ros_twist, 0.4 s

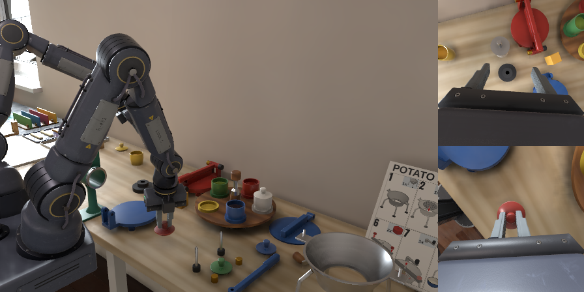R 355 -236 71, 12 23 -97, 88 -47 0, 18. L 551 96 224, 44 -16 -88, -35 -94 0, 80. Base. Camera -332 -1048 687, 71 62 -34, 66 -75 1

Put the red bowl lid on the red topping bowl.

right_twist: {linear: {x: 0.079, y: -0.009, z: 0.215}, angular: {x: 0.00, y: 0.01, z: -0.56}}
right_gripper: {position: 0.011}
left_twist: {linear: {x: 0.000, y: 0.000, z: 0.000}, angular: {x: 0.00, y: 0.00, z: 0.00}}
left_gripper: {position: 0.080}
cmd_vel: {linear: {x: 0.000, y: 0.000}, angular: {z: 0.000}}
